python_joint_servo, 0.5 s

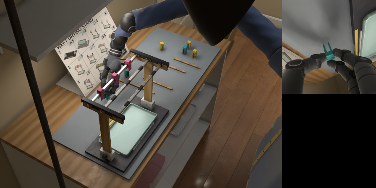R joints 105 39 -116 85 -45 33 4, 912 -157 79, 3 56 -83, -80 51 31, 6, tips 0 -16 176, 15 17 178, -15 6 176. Torso joints 629. Base. Camera 248 908 1318, 29 -64 -71, -91 -41 0
arm.servo_j([1.829, 0.688, -2.024, 1.479, -0.777, 0.579, 0.065])
arm.gripper.move(0.006)
arm.move_thumb(0.000, -0.016, 0.176)
arm.move_index(0.015, 0.017, 0.178)
arm.move_middle(-0.015, 0.006, 0.176)
torso.move(0.629)
base.move(0.000, 0.000, 0.000)

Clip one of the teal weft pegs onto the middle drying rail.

arm.servo_j([1.975, 0.761, -1.971, 1.631, -0.790, 0.443, 0.129])
arm.gripper.move(0.000)
arm.move_thumb(0.000, -0.008, 0.173)
arm.move_index(0.015, 0.007, 0.174)
arm.move_middle(-0.015, 0.004, 0.175)
torso.move(0.628)
